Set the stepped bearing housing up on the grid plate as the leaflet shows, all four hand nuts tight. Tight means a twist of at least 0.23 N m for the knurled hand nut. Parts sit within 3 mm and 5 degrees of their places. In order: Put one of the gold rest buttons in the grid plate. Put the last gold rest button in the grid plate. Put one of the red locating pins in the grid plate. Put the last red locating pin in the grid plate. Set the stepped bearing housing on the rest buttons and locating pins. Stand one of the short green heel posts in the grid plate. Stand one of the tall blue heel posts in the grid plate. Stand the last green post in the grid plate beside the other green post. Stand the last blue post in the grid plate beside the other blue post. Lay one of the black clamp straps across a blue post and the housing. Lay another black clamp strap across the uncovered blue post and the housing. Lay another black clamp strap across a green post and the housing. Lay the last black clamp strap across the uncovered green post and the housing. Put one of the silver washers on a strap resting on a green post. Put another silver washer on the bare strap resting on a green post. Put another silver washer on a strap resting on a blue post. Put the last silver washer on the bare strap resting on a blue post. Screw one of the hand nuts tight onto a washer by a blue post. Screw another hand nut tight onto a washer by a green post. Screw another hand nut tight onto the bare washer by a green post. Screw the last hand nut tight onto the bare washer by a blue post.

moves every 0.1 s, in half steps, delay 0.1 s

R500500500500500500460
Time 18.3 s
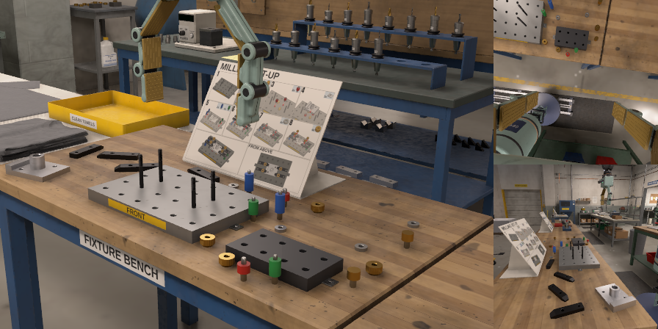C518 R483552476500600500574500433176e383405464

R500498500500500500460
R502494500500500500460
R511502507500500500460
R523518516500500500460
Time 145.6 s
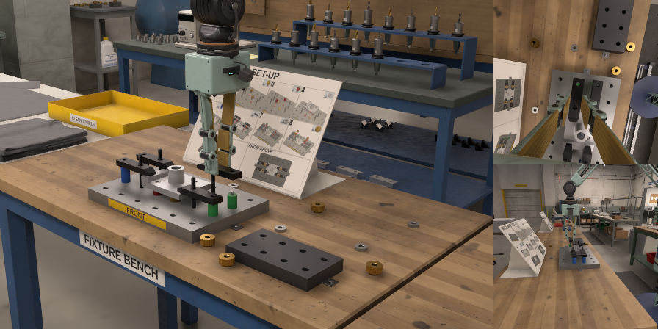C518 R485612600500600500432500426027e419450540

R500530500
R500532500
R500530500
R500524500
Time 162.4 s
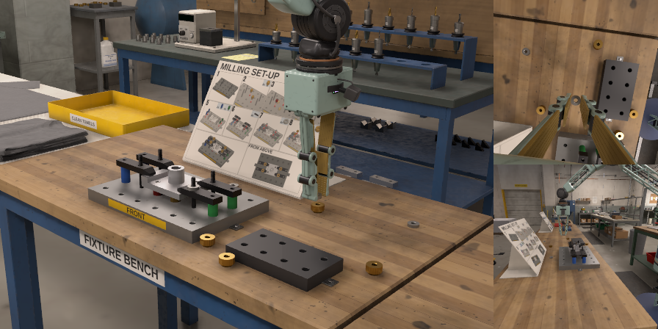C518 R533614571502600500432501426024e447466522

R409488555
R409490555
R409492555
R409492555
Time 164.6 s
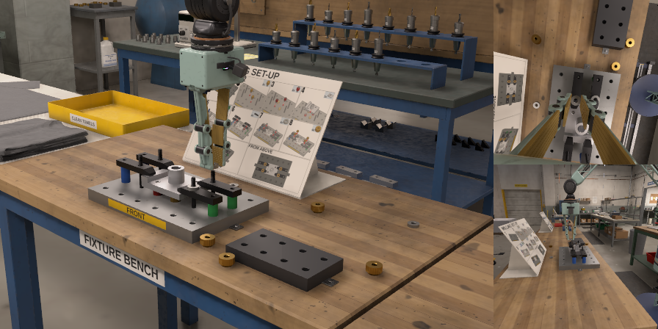C518 R482610603500600500432500426024e417449541

R500518500
R500520500
R502526500
R500530500
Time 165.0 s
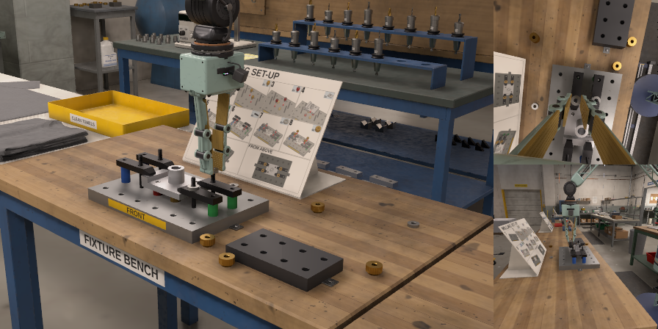C518 R482612603500600500432500426024e418451542

R500524500
R500516500
hold
hold
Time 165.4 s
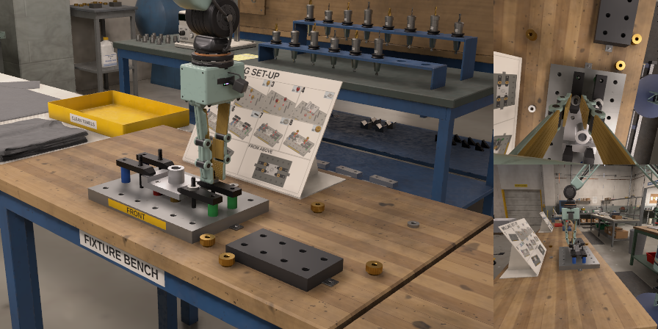C518 R482618603500600500432500426024e420453543

hold
hold
R500500500500500500512
hold
hold
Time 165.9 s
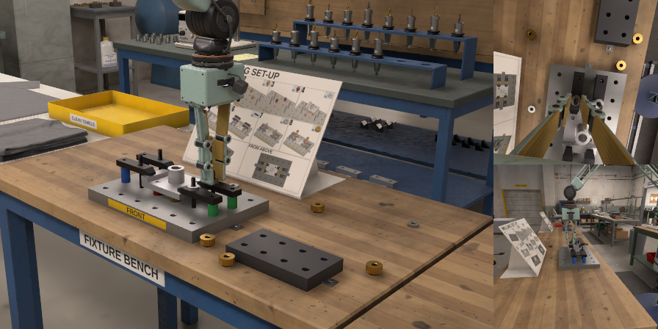C518 R482618603500600500432500426024e420453543

hold
hold
hold
R500488500
R500474502500500500506
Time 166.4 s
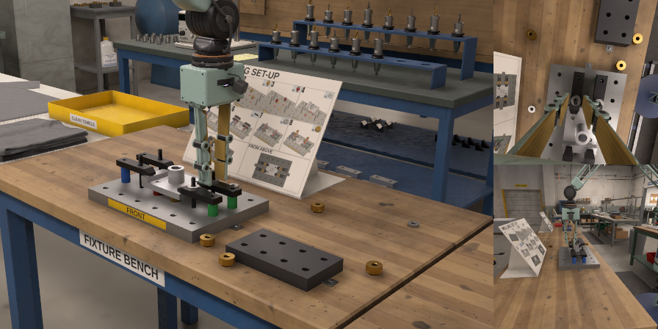C518 R482618603500600500432500426037e420453543

R503456513
R508450529
R514462555
R521482577
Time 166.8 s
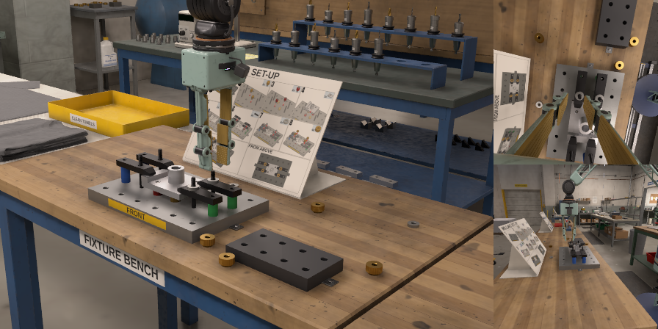C518 R483609607500600500432500426043e417451542

R525500594
R526504599
R526516601
R527534597
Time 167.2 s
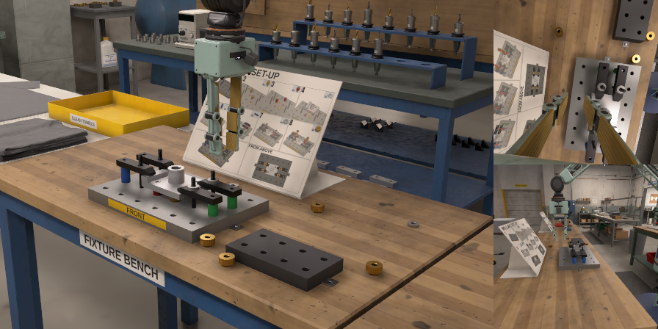C518 R488608626499600499432499426043e419461552

R522556579
R515570557
R509572533
R505562514
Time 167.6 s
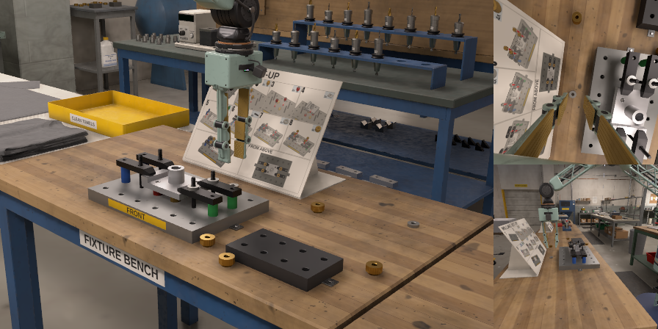C518 R492619641499600498432498426043e424479564

R503542505
R500526500
R500512500
hold
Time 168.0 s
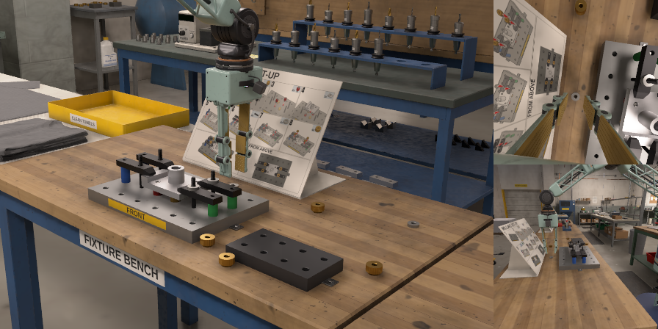C518 R493627642500600499432499426043e425484566

hold
hold
hold
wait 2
R500510500
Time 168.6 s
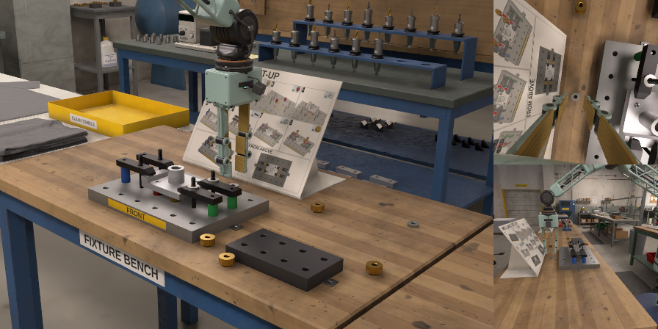C518 R493628642500600500432500426043e425484566

R502522500
R502534500
R500536500
R500530500
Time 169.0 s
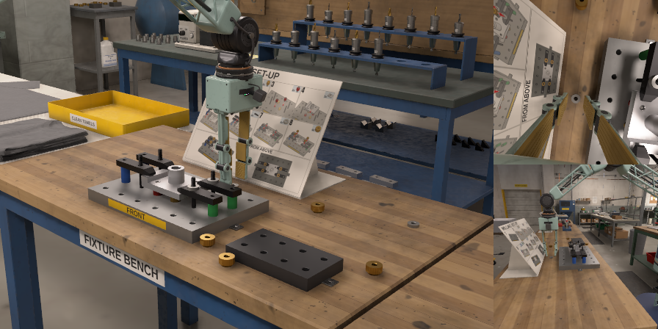C518 R493633642500600500432500426043e426486567

R500522500
hold
hold
hold
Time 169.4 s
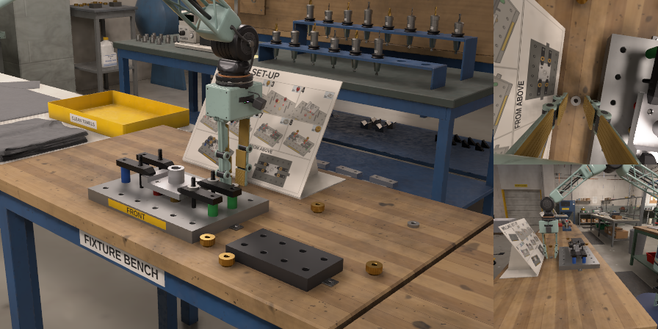C518 R493636642500600500432500426043e427489568

R500500500500500500460
R500500500500500500460
R500500500500500500460
R500500500500500500469
hold
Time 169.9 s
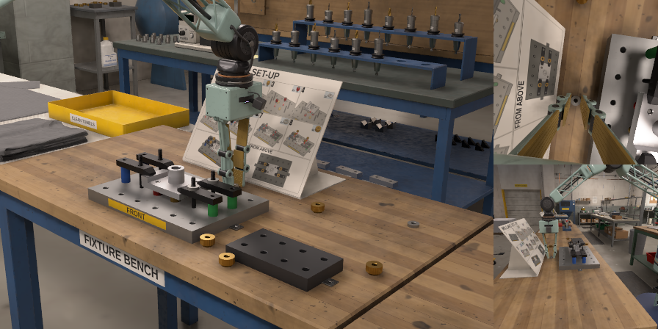C518 R493636642500600500432500426025e427489568

hold
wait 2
R500488500
R500474500
R496446499
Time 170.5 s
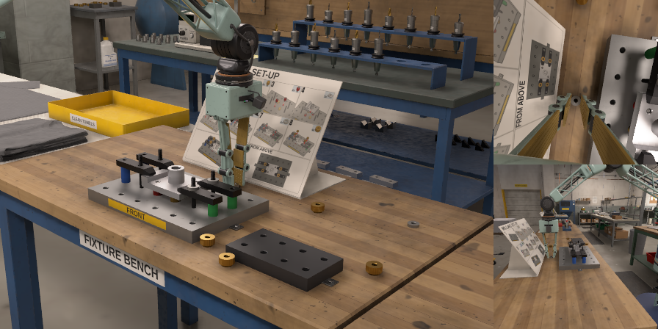C518 R493635642500600500432500426025e427488567

R492426498
R482408496
R471406493
R453414489
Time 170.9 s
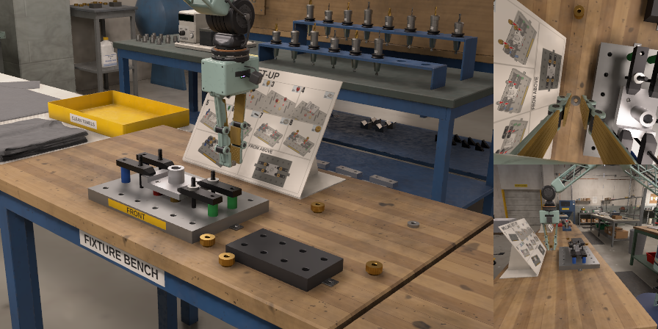C518 R491621642501600501432501426025e423478564

R435424487
R417448485
R404468481
R400488479
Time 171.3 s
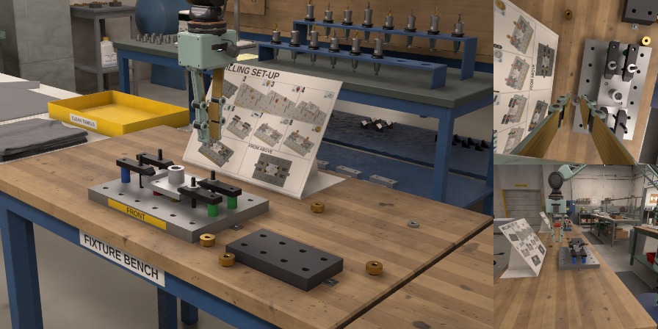C518 R476605639501600501432502426025e413462559

R402498479
R412502481
R426504485
R445504489
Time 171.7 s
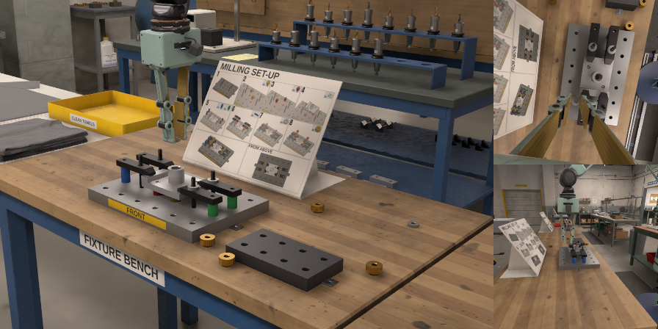C518 R456604634502600501432502426025e401451556

R461510493
R481512495
R492512498
hold
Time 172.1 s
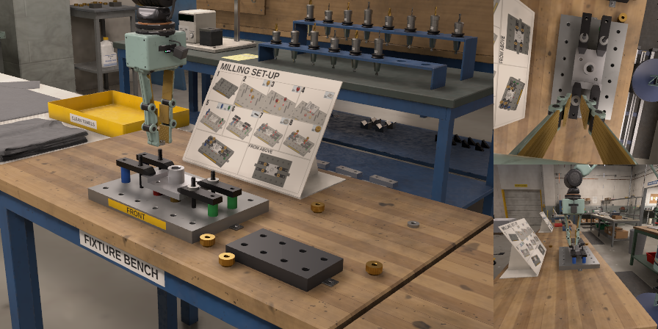C518 R449606633501600500432500426025e397448556

R500502500
hold
hold
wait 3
R500506500
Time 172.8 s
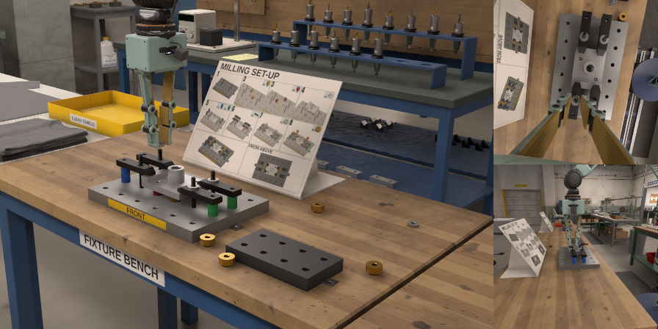C518 R449607633500600500432500426025e397449557

R500512500
R500518500
R500522500
R502526500
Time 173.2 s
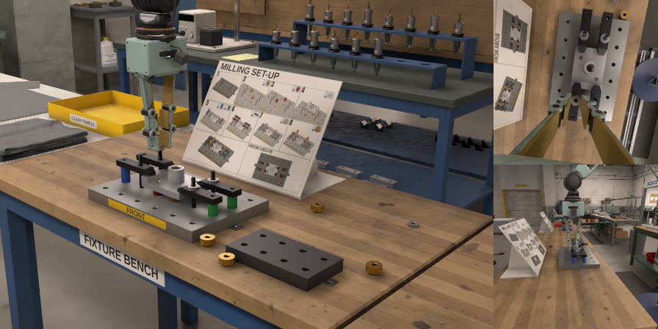C518 R449609633500600500432500426025e398450558

R500530500
R500524500
R500516500
R500508500
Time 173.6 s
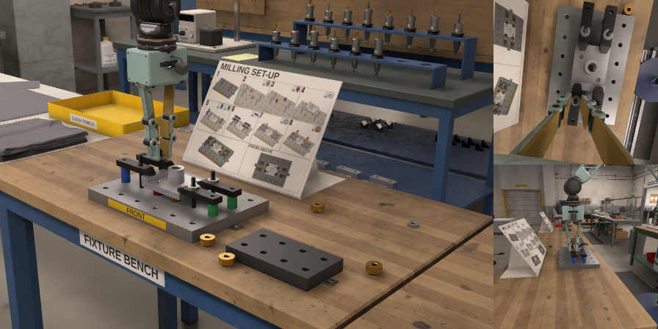C518 R449615633500600500432500426025e399453560

hold
hold
R500500500500500500512
hold
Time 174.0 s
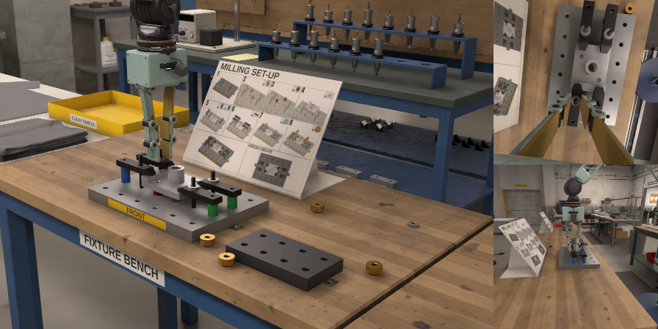C518 R449615633500600500432500426025e399453560

hold
hold
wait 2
R500488500
R504474499500500500506
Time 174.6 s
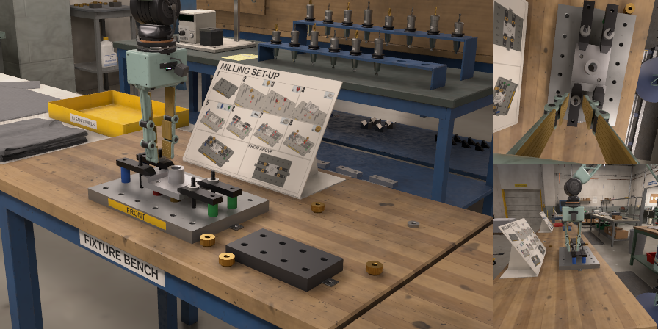C518 R449615633500600500432500426037e399453560

R525458491500498500500
R551450485498494500500
R575458477498490501500
R589474470498488501500
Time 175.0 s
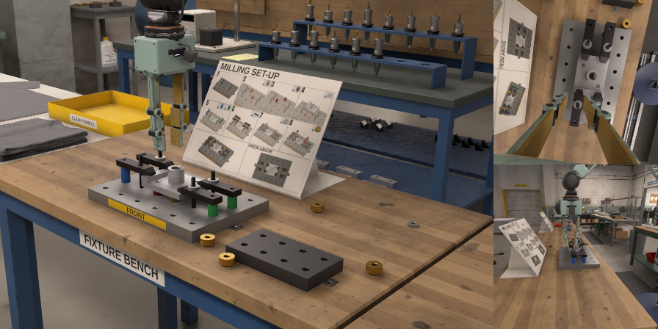C518 R456606631500600500435500424043e400450556

R600490466498486500500
R602496467498486500500
R602498468499486498500
R602502467499486498500
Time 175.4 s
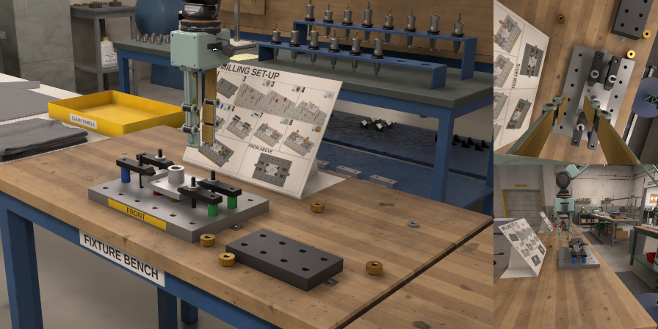C518 R477603624499600498443498418043e411453551

R600500466499486498500
R602502467499486496500
R600502468499484496500
R600502466499484496500
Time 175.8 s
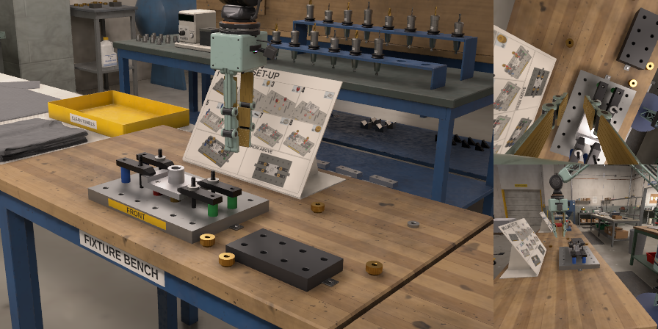C518 R496603617499600498451498413043e423460548

R602502467501484496500
R602502468501484494500
R602502467499486494500
R602504468499484494500
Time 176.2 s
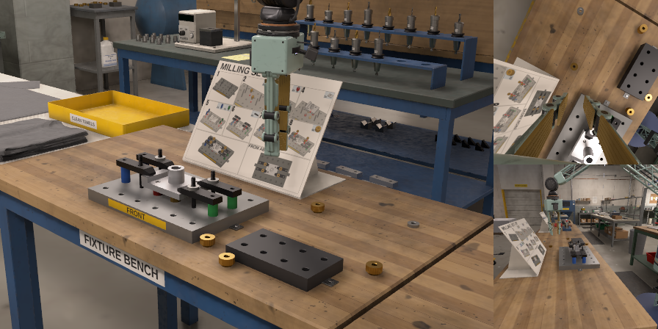C518 R520603609501600498463498407043e435469544

R600504466499484494500
R600504466499484494500
R602508468501484494500
R602512468500484492500
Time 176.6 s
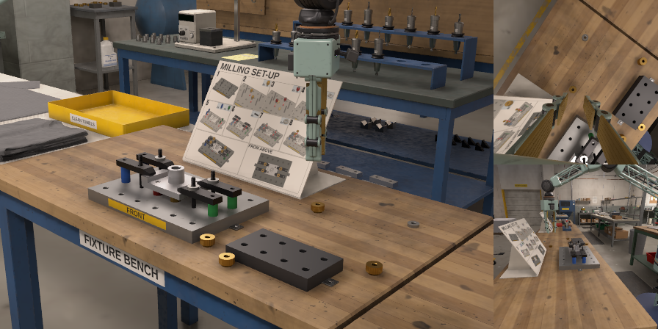C518 R541604602503600497474498403043e446480540

R602512467500484492500
R600514468500482490500
R602520468500482490500
R600524468500484490500
